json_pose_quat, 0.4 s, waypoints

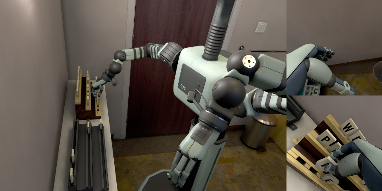R 369 -464 115, 3 0 -100, 92 -39 3, 4, tips 12 30 104, 20 46 106, 5 46 105, -8 36 47. L 460 341 434, 0 0 -100, -96 -29 0, 81, tips 13 10 103, 18 -89 104, 3 -89 105, -11 -90 102. Base. Camera 767 573 862, -48 -68 -55, -85 52 10
{"right": {"position": [0.369, -0.464, 0.115], "rotation": [0.009, 0.833, 0.553, 0.013], "gripper": 0.004, "thumb": [0.012, 0.030, 0.104], "index": [0.020, 0.046, 0.106], "middle": [0.005, 0.046, 0.105], "ring": [-0.008, 0.036, 0.047]}, "left": {"position": [0.460, 0.341, 0.434], "rotation": [0.001, 0.803, -0.596, 0.001], "gripper": 0.081, "thumb": [0.013, 0.010, 0.103], "index": [0.018, -0.089, 0.104], "middle": [0.003, -0.089, 0.105], "ring": [-0.011, -0.090, 0.102]}, "base": [0.000, 0.000, 0.000]}

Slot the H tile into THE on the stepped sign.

{"right": {"position": [0.367, -0.470, 0.097], "rotation": [0.010, 0.832, 0.554, 0.011], "gripper": 0.000, "thumb": [0.013, 0.041, 0.101], "index": [0.018, 0.039, 0.103], "middle": [0.005, 0.041, 0.103], "ring": [-0.008, 0.035, 0.048]}, "left": {"position": [0.461, 0.341, 0.433]}}
